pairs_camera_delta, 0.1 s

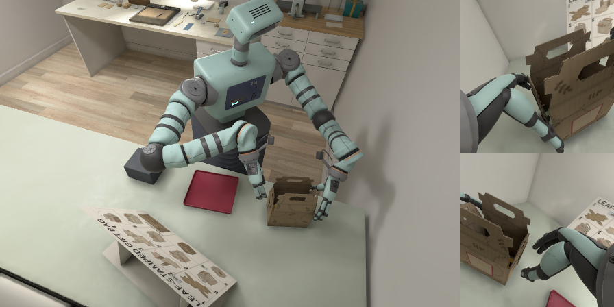R 112 120 850, 37 63 68, -8 75 -66, 42, tips 13 10 105, 18 64 105, 3 64 105. L 280 169 869, -51 55 66, 4 -76 65, 81, tips 13 23 97, 18 -103 95, 3 -99 100. Base. Camera 872, 2 -65 -76

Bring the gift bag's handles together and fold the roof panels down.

R: position x=+4 y=-7 z=-25 rotation rx=-1.0 ry=+4.1 rz=-0.9 grip=-15 thumb thumb_x=+0 thumb_y=+10 thumb_z=+0 index index_x=+0 index_y=-5 index_z=+0 middle middle_x=+0 middle_y=-5 middle_z=+0 | L: position x=+18 y=-17 z=-21 rotation rx=-0.6 ry=+0.3 rz=-1.0 thumb thumb_x=+0 thumb_y=-2 thumb_z=+1 index index_x=+0 index_y=+4 index_z=+3 middle middle_x=+0 middle_y=+1 middle_z=+0
